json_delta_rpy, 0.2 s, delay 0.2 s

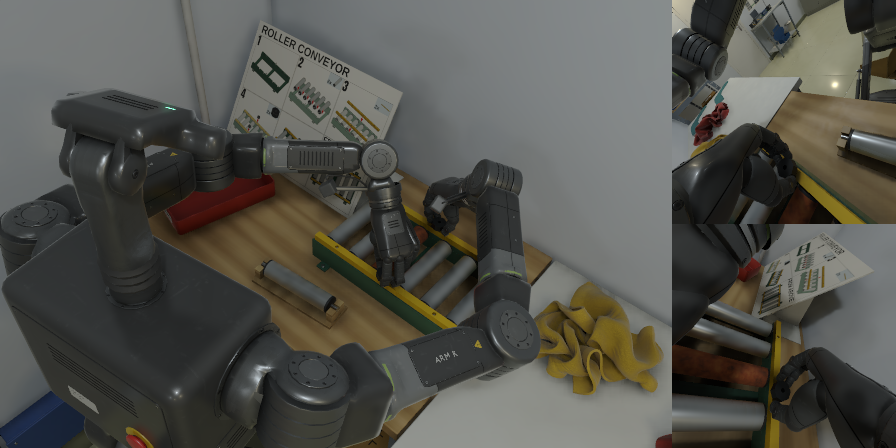R 620 -144 82, 0 0 -100, 51 86 0, 27, tips 16 27 124, 24 69 126, 6 69 126, -10 43 56, -22 42 51. L 446 -112 81, 0 1 -100, 62 78 0, 20, tips 15 -29 124, 24 -65 125, 5 -64 124, -10 -40 62, -21 -40 56. Base. Camera -247 -435 1026, 58 36 -73, 54 -84 1

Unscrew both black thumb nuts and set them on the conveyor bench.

{"right": {"position": {"x": -0.7, "y": 0.6, "z": 0.1}, "rotation": {"roll": 0.0, "pitch": 0.0, "yaw": -16.7}, "grip": 0.31, "thumb": {"thumb_x": -0.6, "thumb_y": -0.9, "thumb_z": 0.0}, "middle": {"middle_x": 0.0, "middle_y": -1.0, "middle_z": 0.3}}, "left": {"position": {"x": -0.6, "y": 0.7, "z": -0.3}, "rotation": {"roll": 0.4, "pitch": 0.1, "yaw": 16.4}, "grip": 0.05, "ring": {"ring_x": 0.0, "ring_y": -0.5, "ring_z": -1.5}, "little": {"little_x": -0.2, "little_y": -0.2, "little_z": -1.3}}}
